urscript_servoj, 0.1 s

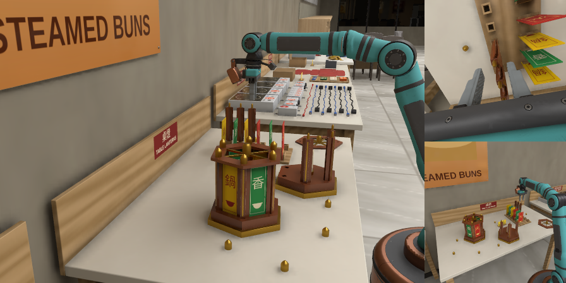R joints 9 19 72 0 89 -13, 839 -121 236, 0 0 -100, -8 100 0, 38. Camera 417 1602 580, 32 -90 -29, -94 -33 0
servoj([0.1547, 0.3286, 1.2575, 0.0038, 1.5538, -0.2300])
rq_move(167)

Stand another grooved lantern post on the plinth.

servoj([0.1549, 0.3289, 1.2712, 0.0022, 1.5359, -0.2295])
